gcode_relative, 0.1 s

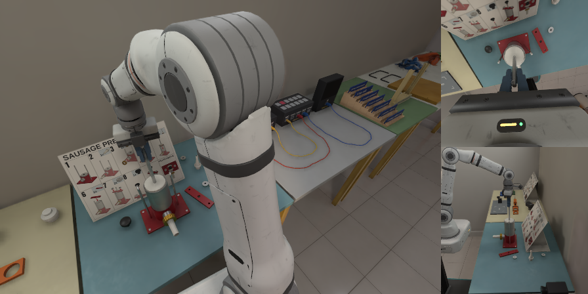R 500 125 329, -1 0 -100, -7 -100 1, 11. Base. Camera -2 113 775, 66 -32 -67, -44 -90 0

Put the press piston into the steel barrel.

G91 G1 X0.0 Y0.0 Z0.0 A0.0 B0.0 C0.0 S0.1
